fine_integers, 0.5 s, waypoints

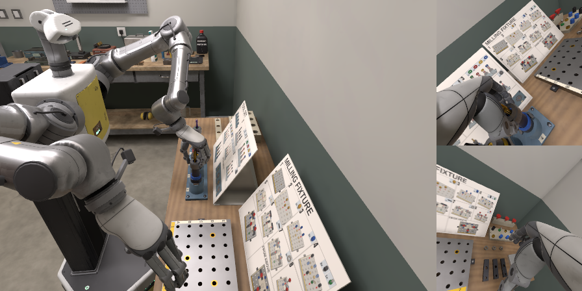R 413 -618 294, 0 0 -100, 81 -59 0, 104, tips 9 -10 133, 25 112 135, 7 113 135, -11 113 131. L 490 -131 155, 0 1 -100, -94 35 0, 33, tips 14 -25 134, 25 -75 135, 6 -75 135, -11 -69 131. Base. Camera 504 -904 735, 8 83 -55, 100 -10 0
41257,-61777,29414,-27995,-14218,3,10370,876,-998,13307,2488,11226,13491,651,11269,13534,-1136,11309,13134,49031,-13097,15460,-17968,25749,103,3350,1446,-2546,13387,2547,-7506,13529,585,-7525,13531,-1113,-6946,13104,0,0,0

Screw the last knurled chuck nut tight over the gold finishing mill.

41270,-61814,29377,-27999,-14216,9,10370,877,-993,13308,2491,11221,13493,655,11266,13535,-1140,11305,13136,49025,-13051,15426,-7037,30697,104,1953,1345,-4738,12788,2300,-6112,13173,611,-6787,13350,-1115,-6940,13106,18,-40,-1
